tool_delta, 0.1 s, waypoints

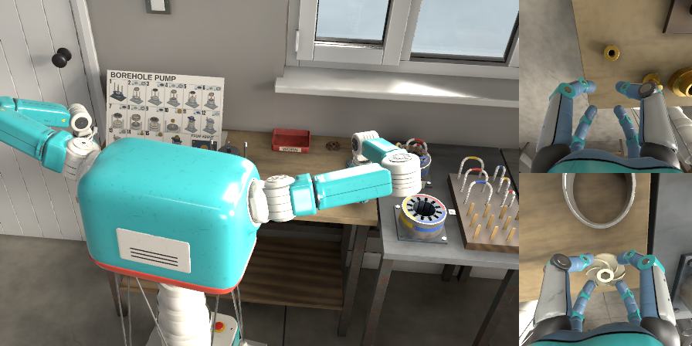R 337 1209 1326, 0 100 1, 49 1 -87, 48, tips 0 -30 123, 30 0 123, 0 31 122, -32 0 123. L -548 1187 1405, 0 100 -1, 80 0 60, 42, tips 0 28 123, 27 0 123, 0 -28 123, -27 0 123. Camera 1247, 1 65 76, 100 -2 0

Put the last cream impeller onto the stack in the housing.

R416419417501500500486t500511496i485500495m500483494r515500495 L500500500500500500499t500500499i500500500m500500500r500500500
